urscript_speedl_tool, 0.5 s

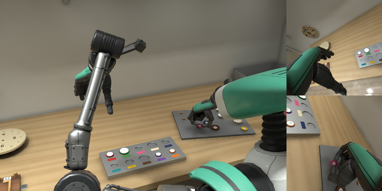R 220 694 1106, -1 100 0, -88 -1 47, 8, tips 17 30 106, 18 62 107, 7 44 68, -10 41 60, -21 40 55. L -134 393 770, 0 100 0, 57 0 -82, 96, tips 15 12 123, 21 -106 124, 4 -106 125, -13 -107 122, -28 -104 102. Base. Camera 1578, -1 44 90, 100 3 0

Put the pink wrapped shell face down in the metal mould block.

speedl(in_tool([0.182, 0.151, -0.021, 0.01, 0.01, 0.09]), a=5) # right
rq_move(239) # right
set_thumb([0.000, 0.000, 0.000]) # right
set_index([0.000, 0.000, 0.000]) # right
set_middle([0.000, 0.000, 0.000]) # right
set_ring([0.000, 0.000, 0.000]) # right
set_little([0.000, 0.000, 0.000]) # right
speedl(in_tool([0.000, 0.000, 0.000, 0.00, 0.00, 0.00]), a=5) # left
rq_move(0) # left
set_thumb([0.000, 0.000, 0.000]) # left
set_index([0.000, 0.000, 0.000]) # left
set_middle([0.000, 0.000, 0.000]) # left
set_ring([0.000, 0.000, 0.000]) # left
set_little([0.000, 0.000, 0.000]) # left
set_base([0.000, 0.000, 0.000])
